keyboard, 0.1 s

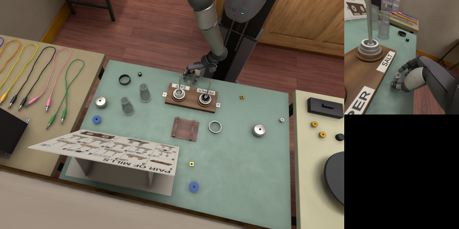R 103 879 582, -19 87 -46, -93 0 37, 19, tips 12 18 105, 13 62 105, 6 37 62, -8 33 55. Base. Camera 897, 1 91 41, 100 -2 0

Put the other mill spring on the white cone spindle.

> x8
